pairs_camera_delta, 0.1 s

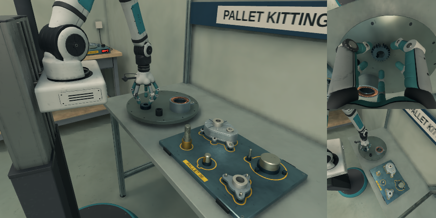R -96 -55 1109, 0 90 44, 59 -36 72, 79, tips 0 -47 147, 45 -15 147, 28 38 147, -28 38 147, -45 -15 147. Base. Camera 497, 0 -90 -44

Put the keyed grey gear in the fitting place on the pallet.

position x=+1 y=+0 z=-1 grip=+1 thumb thumb_x=+0 thumb_y=+0 thumb_z=+0 index index_x=+0 index_y=+0 index_z=+0 middle middle_x=+0 middle_y=+0 middle_z=+0 ring ring_x=+0 ring_y=+0 ring_z=+0 little little_x=+0 little_y=+0 little_z=+0
